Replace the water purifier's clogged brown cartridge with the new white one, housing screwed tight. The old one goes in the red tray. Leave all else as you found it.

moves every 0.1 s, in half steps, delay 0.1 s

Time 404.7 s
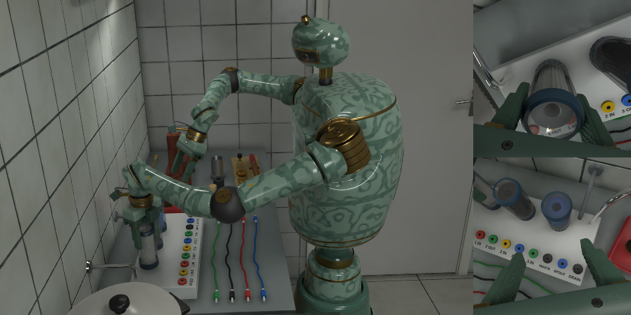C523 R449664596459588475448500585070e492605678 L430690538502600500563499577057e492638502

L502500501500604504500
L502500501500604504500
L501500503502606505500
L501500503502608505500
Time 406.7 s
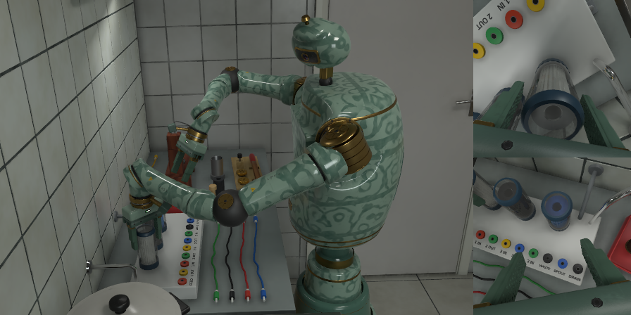C523 R449664596459588475448500585070e492605678 L430690538500600500427500432070e493641503

L502498501501414498500
L502498501503392499500
L500500500503390499500
L500500500501390498500
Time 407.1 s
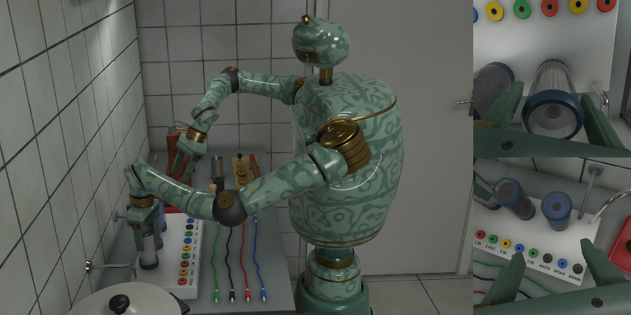C523 R449664597459588475448500585070e492605678 L430690539500600500481500402070e493641503

L502498501501390498500
L502498501501388498500
L500500500503390499500
L500500500503390499500
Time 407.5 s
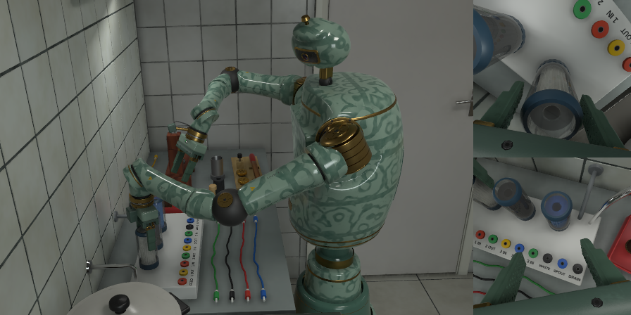C523 R449664597459588475448500585070e492605678 L430690539501600500559500419070e492640502

L503500499501390498500
L503498499501390498500
L502498501501392498500
L500498500501390498500
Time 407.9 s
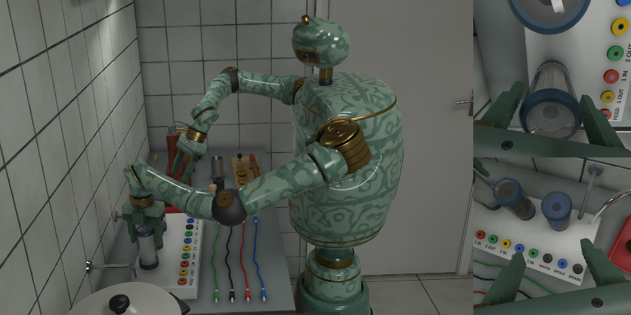C523 R449664597459588475448500585070e492605678 L430690539500600500599500488070e492640502

L500500500503390499500
L502500501503390499500
L503500499501390498500
L501498498501390498500
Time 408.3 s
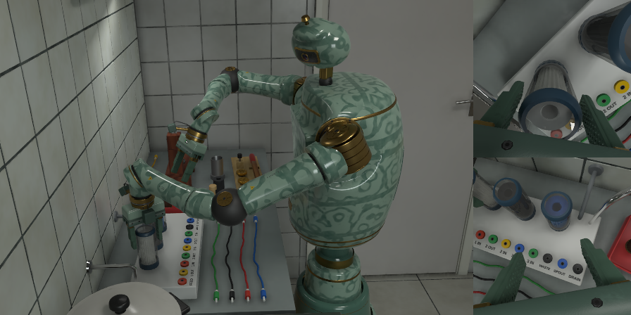C523 R449664597459588475448500585070e492605678 L430690539500600500577500564070e492639502

L500498500503390499500
L500498500503388499500
L503498499501398498500
L503498499501434498500
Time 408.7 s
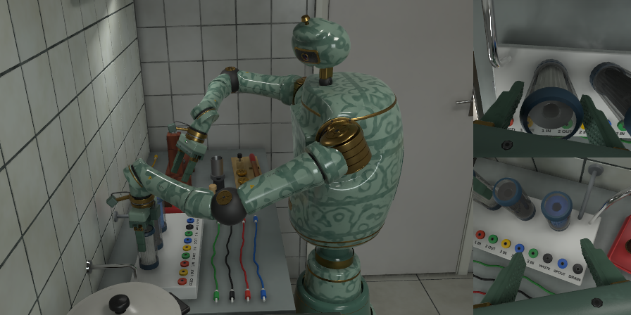C523 R449664597459588475448500585070e492605678 L430690538500600500497500600070e492638501

hold
L500500500
L500500500500500500460
L502500501500500500460
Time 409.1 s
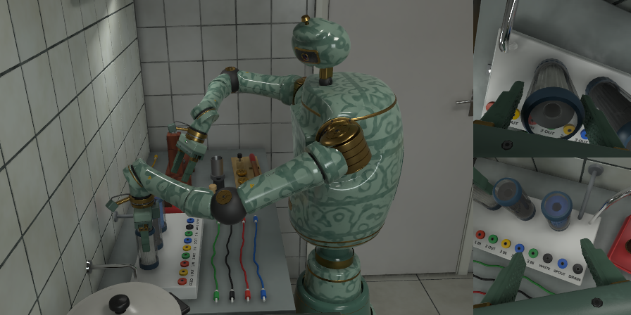C523 R449664597459588475448500585070e492605678 L430690538501600500486500599069e492638501

L502498501500500500460
L502498501500500500490
L502498501500508500490
L502498501499546502490
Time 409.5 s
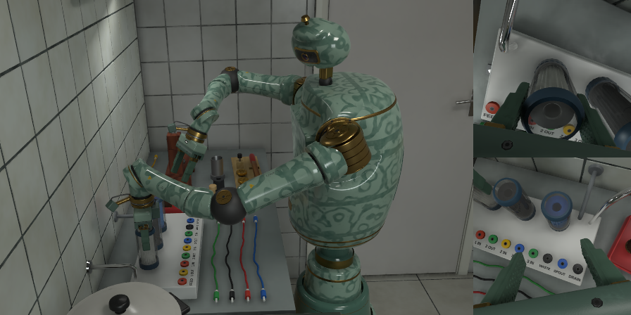C523 R449664596459588475448500585070e492605678 L430690538501600500487500599057e492638501

L502498501499588502500
L502498501499606502500
L502498501498610504500
L502498501498610504500
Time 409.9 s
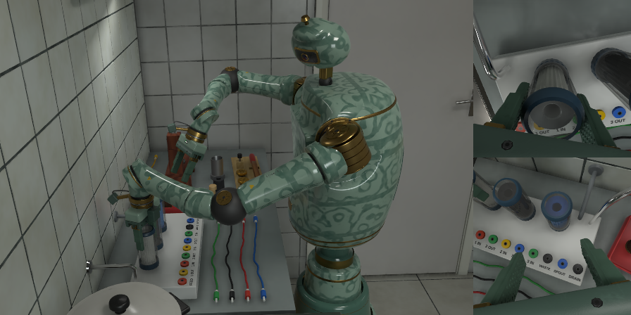C523 R449664596459588475448500585070e492605678 L430690538501600501548499588057e492639501

L502498501498610504500
L501498503498612504500
L501498503497612505500
L501498503499612506500
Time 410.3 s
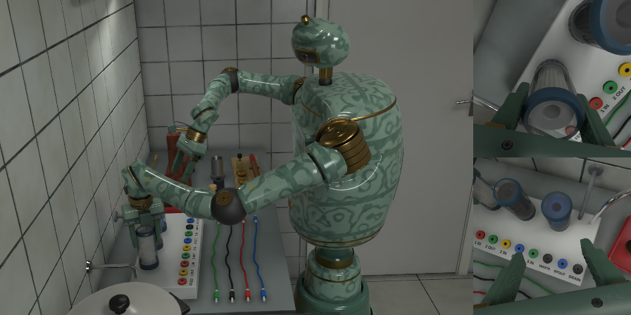C523 R449664596459588475448500585070e492605678 L430691538502600501597498526057e492639502

L501498503499612506500
L501498503499612506500
L501498503499612506500
L503498504501610507500
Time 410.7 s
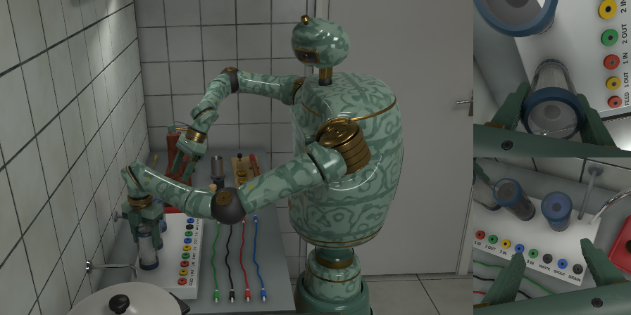C523 R449664596459588475448500585070e492605678 L430691538503600500578497438057e492639504

L504498502501610507500
L504498502501612507500
L504498502501612507500
L504498502504610506500
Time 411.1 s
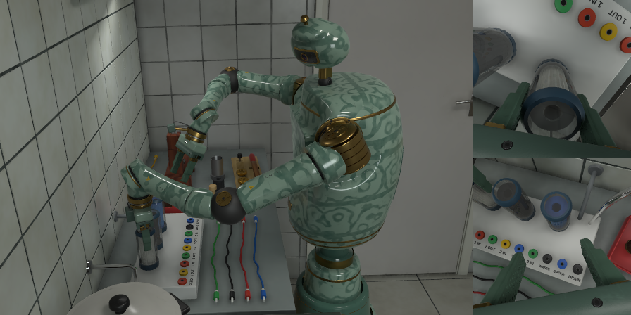C523 R449664597459588475448500585070e492605678 L430691538503600499508499400057e492640504

L504498502504610506500
L504498502504612506500
L504498502504604506500
L504498502503566504500
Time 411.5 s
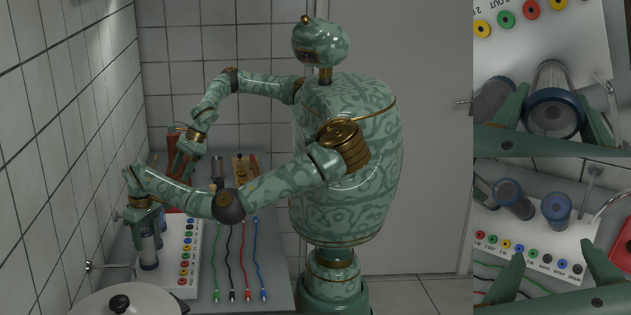C523 R449664597459588475448500585070e492605678 L430691539502600499441500419057e492640504

hold
L503498499503504504500
hold
hold
L503498499503500504513
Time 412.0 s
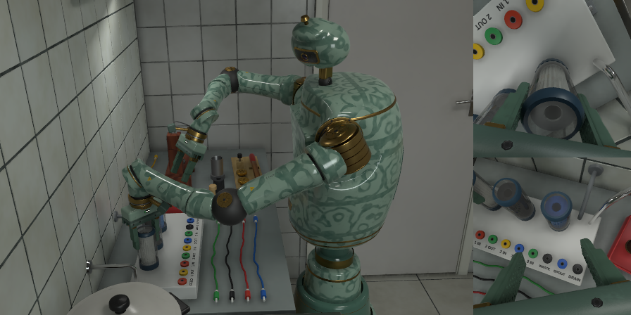C523 R449664597459588475448500585070e492605678 L430691539502600499426500432056e492641504

hold
hold
hold
L500500500502492501500
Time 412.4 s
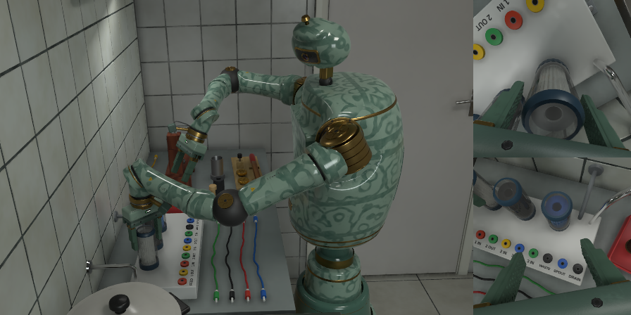C523 R449664596459588475448500585070e492605678 L430691538501600499426500433069e493641503

L502498501502454501500
L502498501503414499500
L502500501503394499500
L500500500501388498500
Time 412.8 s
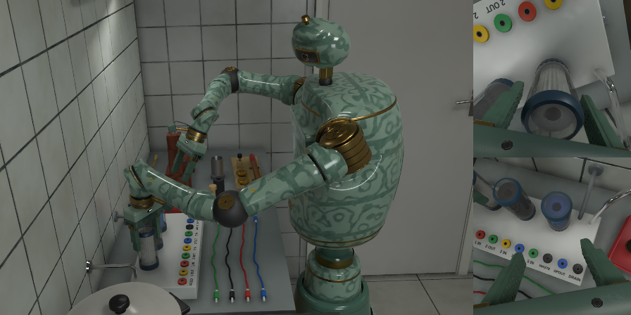C523 R449664597459588475448500585070e492605678 L430691538500600500461501408069e493641503

L500498500501388498500
L500498500503390499500
L502498501503390499500
L502498501501390498500
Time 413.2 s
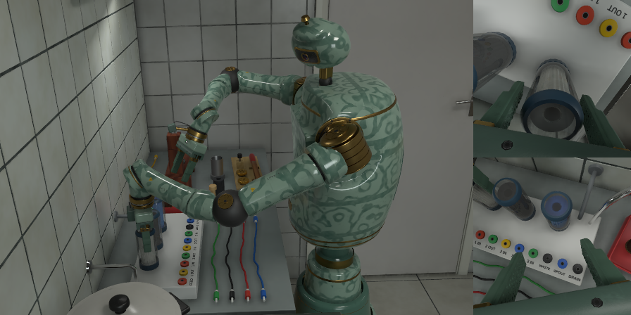C523 R449664597459588475448500585070e492605678 L430691539500600500532500405069e493641502

L500498500501390498500
L500500500501392498500
L503500499501390498500
L502498501501388498500
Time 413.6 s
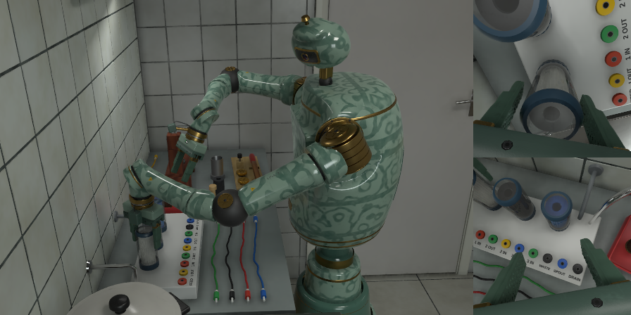C523 R449664597459588475448500585070e492605678 L430691539500600500591500458069e493641502

L502498501503388499500
L502498501503390499500
L501500498501392498500
L501500498501390498500
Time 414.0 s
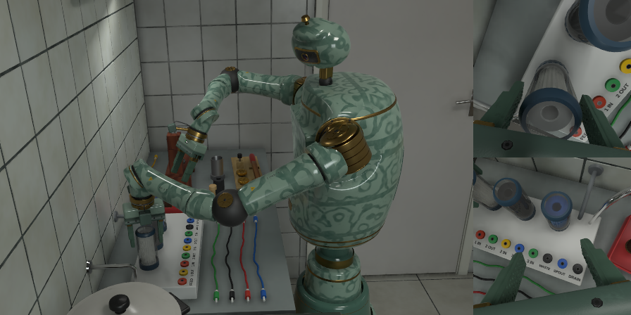C523 R449664597459588475448500585070e492605678 L430691539500600500593500538069e492640502

L502500501503390499500
L502498501503388499500e496490494
L500498500503390499500
L501498498501398498500
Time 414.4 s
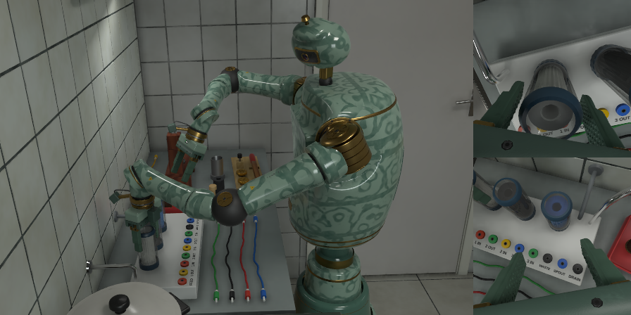C523 R449664597459588475448500585070e492605678 L430691539500600500535500594069e492639501

L502500501501436498500
L502498501500476500500
hold
L501500498500500500460
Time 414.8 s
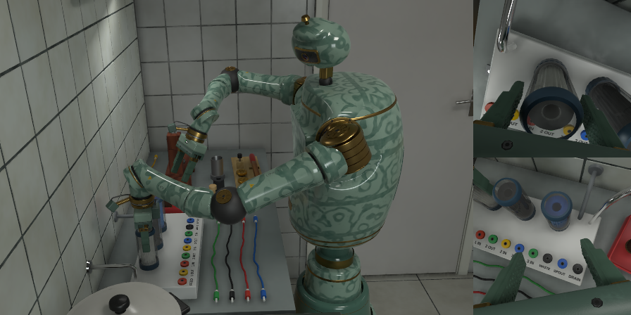C523 R449664597459588475448500585070e492605678 L430691539500600500486500599069e492638501

L500500500500502500460
L502500501500502500460
L502500501500500500490
L502500501500508500490
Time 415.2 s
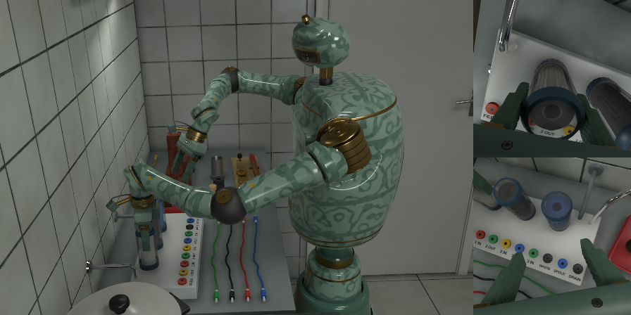C523 R449664596459588475448500585070e492605678 L430691538500600500486500599057e492638501

L502500501500546500490
L500500500499588502500
L500500500499606502500
L500500500499610502500
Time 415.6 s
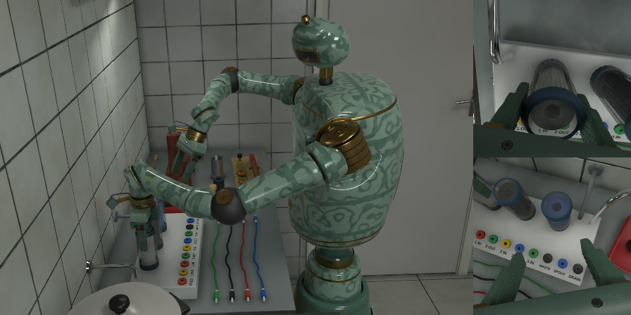C523 R449664596459588475448500585070e492605678 L430691538501600500519500598057e492638501

L501500503498610504500
L501500503498610504500
L501500503498610504500
L501500503497612505500
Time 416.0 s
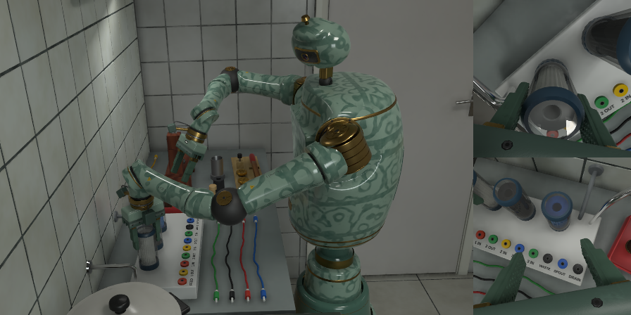C523 R449664596459588475448500585070e492605678 L430691538502600501590498544057e492639502

L501500503497612505500
L501500503499610506500
L501500503499610506500
L503498504499612506500
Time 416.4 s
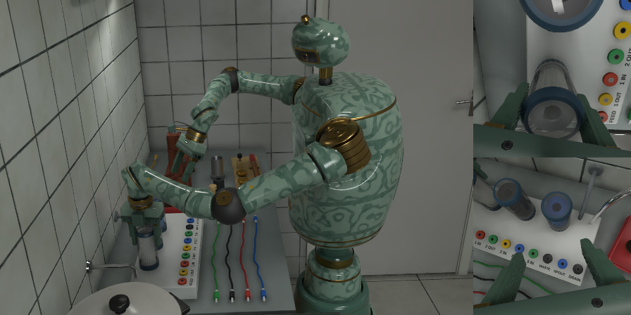C523 R449664596459588475448500585070e492605678 L430691538503600500597498474057e492639503

L503498504501612507500
L503498504501610507500
L503498504501610507500
L504498502501612507500
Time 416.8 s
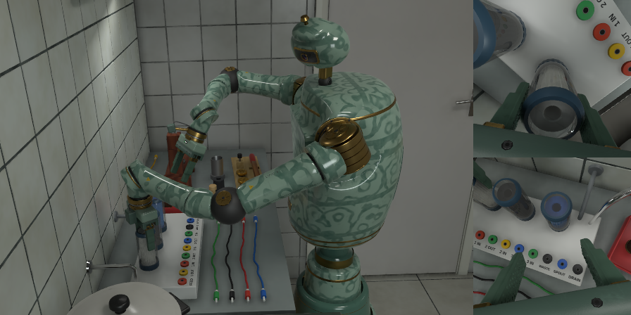C523 R449664597459588475448500585070e492605678 L430691538503600499547498412057e492640504

L504498502502612505500
L504498502502608505500
L504498502502588505500
L504498500503566504500
